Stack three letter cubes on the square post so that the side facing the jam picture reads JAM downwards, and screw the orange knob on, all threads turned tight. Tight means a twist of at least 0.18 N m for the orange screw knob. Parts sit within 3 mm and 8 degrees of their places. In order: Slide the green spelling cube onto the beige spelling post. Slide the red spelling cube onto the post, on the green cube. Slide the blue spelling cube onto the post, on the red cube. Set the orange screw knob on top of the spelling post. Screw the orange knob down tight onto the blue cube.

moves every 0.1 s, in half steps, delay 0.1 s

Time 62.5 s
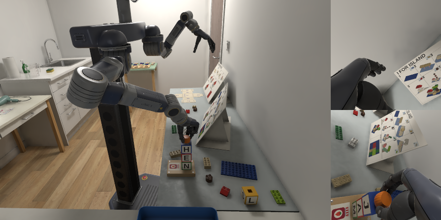C525 R513626440500600500566500576028t516525624i524567625m506568625r490543556l478542551e440542380 L556553580500600500405500531096t515512623i521394624m504394625r487393622l472396602e491555627

Rt500505499i500497499m500498499
Rt500499500i500501500m500501500
R499500499500496500500t500498500i500502500m500502500
R499500499500480500500t500497500i500503500m500503500
R499500499499460501500t500496500i500504500m500504500
R497500500499430501500t499494500i499508500m500506500r500498503l500498504
R499500501501406501500i499506500l500499503e564534505
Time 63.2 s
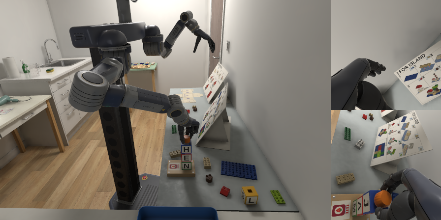C525 R513626439500600499553501585035t516521624i524571626m506572625r490543556l478542551e441545380 L556553580500600500405500531096t515512623i521394624m504394625r487393622l472396602e491555627

R499498501503396500500t499498500i500503500r500498507l501498506
R499498501500394500500r500500504l501500503e601510514
R497500503500394500500r500500503l500500503e608498521
R497500503499394501500r500500502l500500502
R497498500499392501500r500500502e605488537
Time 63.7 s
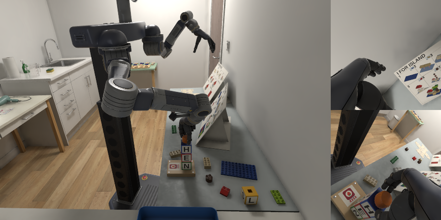C525 R513626440500600500462500592044t515517625i524577626m506576625r490541562l478540557e463550383 L556553579500600500405500531096t515512623i521394624m504394625r487393622l472396602e491555627

R497498500500392500500r500500502
R497500500500394500500r500500502l501500501e587484545
R497500500499394501500
R499500499497394500500r500499501e568478547
R499500499500396500500t500505500i500495500m500496500l500499501
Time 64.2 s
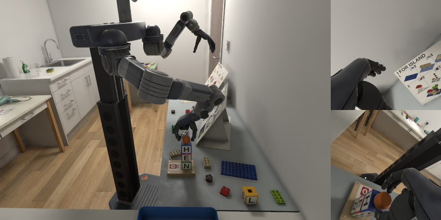C525 R513626440500600500401500516044t515517625i524577626m506576625r490541565l479540559e487547394 L556553580500600500405500531096t515512623i521394624m504394625r487393622l472396602e491555627

R499500499500408500500t500508500i500491500m500492500e541476532
R496500499500428500500t501509499i499495499m500496499r500500499l500499500
R497498500500460500500t500500499i500497500m500498500r500500501
R496498499500486500500t500498500i500496500m500495500r500500501
R497500497m500496500
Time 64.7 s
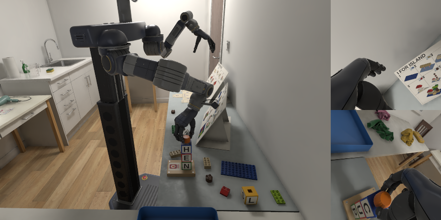C525 R513626440500600500416500445033t516523624i524570625m506571625r490540566l479539559e497542402 L556553580500600500405500531096t515512623i521394624m504394625r487393622l472396602e491555627

Rm500496500
Rt501513497i499494498m500496498r500500498l500501499
Rt502526493i498488496m499491496r500500497l501501498
R499500501500518500500t503534488i498484494m499486494r500500497l501501497
R497500500500546500500t503531489r500500497e487508488
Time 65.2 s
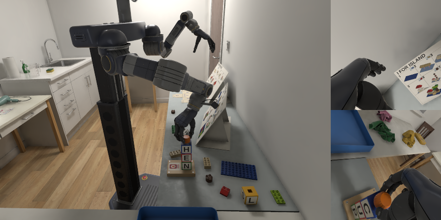C525 R513626440500600500417500444028t515523624i524567625m506567624r490540565l479539558e497542402 L556553580500600500405500531096t515512623i521394624m504394625r487393622l472396602e491555627

R496500499500572500500t503532489i497482494m500485494r500500497l500500498
R496500499500592500500t503531489r500500497l500500498e458522466
R497500500501604499500t503530490i497483495r500500497l500500498e449518461
R497500500501606499500t503528491i497485495m500487495r500500497l500501498
R499500499500606500500t503526492i498486496m500488496l500501498e426522456
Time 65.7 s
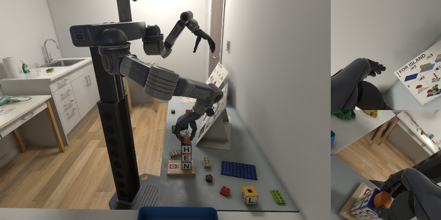C525 R513626440500600500401500512027t515524624i524566625m506566624r490540561l479540555e488546395 L556553580500600500405500531096t515512623i521394624m504394625r487393622l472396602e491555627

R499500499500606500500t503524493i498487496m500489496r500501497l500501498
R499500499499606499500t503522494i498488497m500490497l500501498e406514460
R499500499499606499500t503520495e404506466
R497500497500606497500t503519495i497489497m499491497r500501499
R497502497500606497500t503518496e390498477
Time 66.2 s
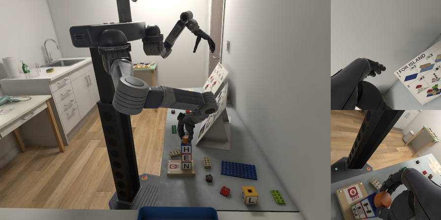C525 R513626440499600499457500590027t514524624i525567625m506567625r490541557l478541551e465551384 L556553580500600500405500531096t515512623i521394624m504394625r487393622l472396602e491555627

R497502497499606499500i498489497m500491497r500502499
R498502496499604499500t503519495e415476492
R498500496499590499500
R497500497499568499500e469458496
R497502497501542499500
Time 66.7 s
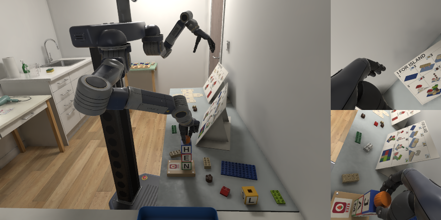C525 R514626440499600500550501587028t515524624i524567626m506567625r490543556l478542551e441546380 L556553580500600500405500531096t515512623i521394624m504394625r487393622l472396602e491555627

hold
R497500497499504499500
R496500499497500500500
hold
hold
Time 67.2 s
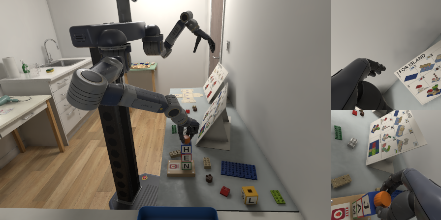C525 R514627440500600500566500575028t516524624i524567626m506567625r490543556l478542551e439543380 L556553580500600500405500531096t515512623i521394624m504394625r487393622l472396602e491555627

Rt501509498i499494498m500495498
Rt499500500i500499500m500499500
Rt500498500i500501500m500501500
R497500497500496500500t500497500i500503500m500503500
R497502497500480500500t500497500i500503500m500504500e507512501
R496502499499458501500t500494500i499508500m500508500r500499502l500499501
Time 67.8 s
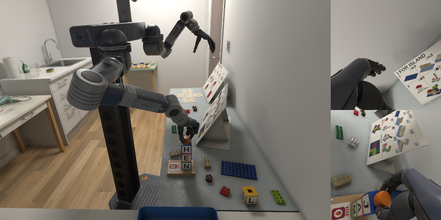C525 R513627440500600500564500577033t515522624i525571626m506570625r490543556l478542551e439543380 L556553580500600500405500531096t515512623i521394624m504394625r487393622l472396602e491555627

R497500500499430501500t500496500m500507500r500497503l500499504
R499498501500406500500i499504500r500498506l500499503e564534505
R500498503501396499500m500501500r500499504l501499505
R499498501500394500500r500500503l501499504e601510514
R499500501500392500500m500499500r500500502l501499504e608498521
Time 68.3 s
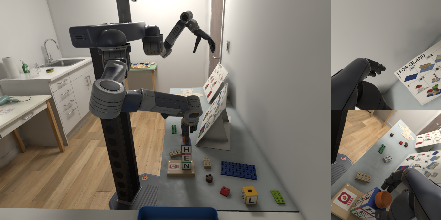C525 R513627440500600500492500600045t515517624i524577626m506577625r490540562l478540556e452551381 L556553579500600500405500531096t515512623i521394624m504394625r487393622l472396602e491555627

R499500501500392500500r500500502l500500502
R496500502499394501500r500500502l500500502e605490537
R497498500499394501500r500500502l500500501
R499498499499392501500r500500502e591478546
R499500499500392500500
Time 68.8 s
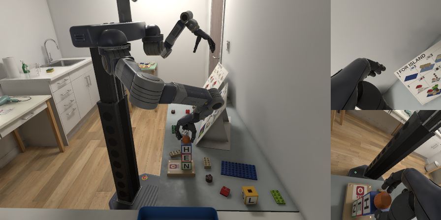C525 R513626440500600500411500545045t515517624i524577626m506576625r490540565l479539560e479549389 L556553580500600500405500531096t515512623i521394624m504394625r487393622l472396602e491555627

R499500499500394500500e567476545
R496500499500398500500t500504500i500494500m500496500
R496500499499410499500t500508500i500491500m500492500
R499500499499426499500t500509499i500495499m500496499r500500499l500500499e531484529
R499498499500458500500t500502500i500496500m500498500r499500500l501500500
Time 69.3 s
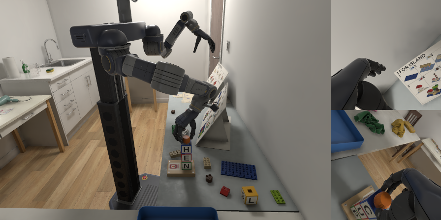C525 R513627440500600500411500455034t516522624i524570626m506571625r491540566l479539560e495544400 L556553580500600500405500531096t515512623i521394624m504394625r487393622l472396602e491555627

Ri500498500m500498500
Rt500513497i499492498m500493498r500500499l500500499
R496500499500500500500t501525493i499487496m500488496r500500497l500500497
R497500500500504500500t501520495i499491498m500493498
R497500500500530500500t501522494i499491498m500493498r500500497l501501497
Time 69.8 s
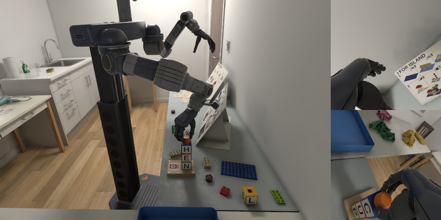C525 R513627440500600500417500445028t516524624i524566625m506567624r490540563l479539557e497542402 L556553580500600500405500531096t515512623i521394624m504394625r487393622l472396602e491555627

R496500499500560500500t501523493i498489497m499492497r500500497e481514482
R496500499500584500500t502525492i498487496m499489496l501501498
R496500499500600500500t502528491i498486496m499488496r500500497l500500498e455520464
R496500499501606499500t503530489i498484495m500486495l500500498
R497500500500606497500t503531489r500501497l500500498e427522455
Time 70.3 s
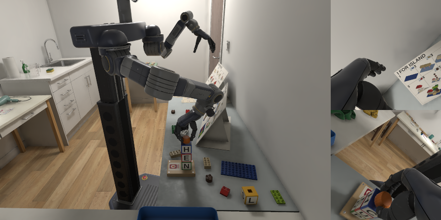C525 R513627440499600499401499512027t515525624i524566625m506567624r490540559l479540554e490546396 L556553580500600500405500531096t515512623i521394624m504394625r487393622l472396602e491555627

R497500500499606499500t503530490i498485495l500501498e422520458
R497500500500606500500t503528491i498486496m499487496e415512459
R499500499501606499500t503526492i498488496m499488496r500501499l500501499
R499500499500606497500t504524493i498489497m499490496l500501499e394510467
R499502499499606499500t504521494i498490497m500490497r500501499e393502475
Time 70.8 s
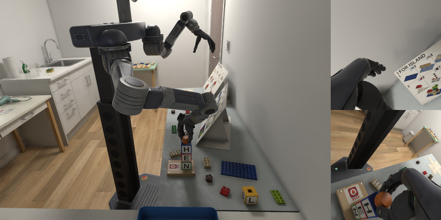C525 R513627440500600500457500590027t515525624i524566625m506567625r490541557l478541552e468551385 L556553580500600500405500531096t515512623i521394624m504394625r487393622l472396602e491555627

R499502499500606500500t503520494m500491497r499501499e399494483
R500502497500606500500t503519495r499502499
R498502496499600499500e425468493
R497500497499580499500t502522494i498488497m499490497
R497500497499556499500m499489496
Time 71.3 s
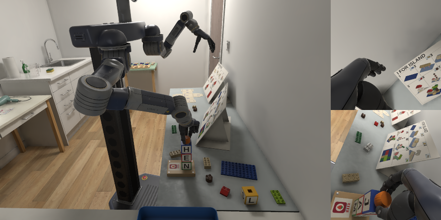C525 R513627440500600500550501586028t516525624i524567625m507568625r490543556l478542551e442548381 L556552580500600500405500531096t515512623i521394624m504394625r487393622l472396602e491555627

R497500497500528500500t502523493
R497500497500508500500
Rt502522493
hold
Rt502516496i499491498m500492498
Rt500505499i500497499m500497499
Rt500499500i500501500m500501500
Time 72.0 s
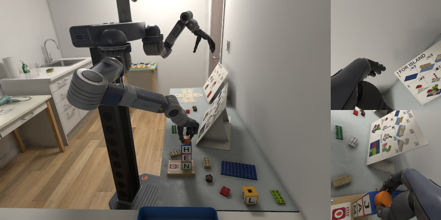C525 R513627440500600500566500575028t516525624i524567626m506568625r490543556l478542551e439543380 L556553580500600500405500531096t515512623i521394624m504394625r487393622l472396602e491555627

Rt500498500i500502500m500502500
R499502499500496500500t500497500i499503500m500503500
R499502499500480500500t500496500i500504500m500504500
R499500499500460500500t499494500i500508500m500506500r500498504l501498503
R497498500500430500500i500505500l500499503e538530503
R499498501500406500500r500498507l500499504
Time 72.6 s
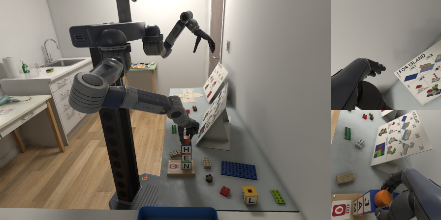C525 R513627439500600500553500585039t516520624i524574626m506574625r490543556l478542552e440546381 L556553579500600500405500531096t515512623i521394624m504394625r487393622l472396602e491555627

R500498503500396500500t499499500r500500504l500499502e590524509
R499500501500394500500r500500502l501498504e604506514
R496500502500394500500r500500502
R497498500499394501500r500500502l501499503e610496531
R497500500499392501500r500500502
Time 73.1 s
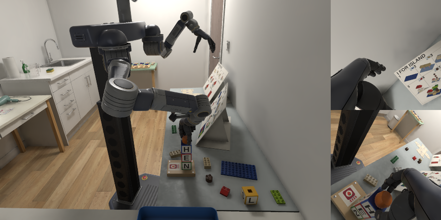C525 R513627440501600500462500592045t515517624i524576626m506577625r490541563l478539557e463551383 L556553579500600500405500531096t515512623i521394624m504394625r487393622l472396602e491555627

R497500500500392500500r500500502l500500501e598484541
R497500500500394500500
R499498499497394500500r500499501e580478546
R499500499497394500500
R499500499500396500500t500504500i500495500m500496500e557478544
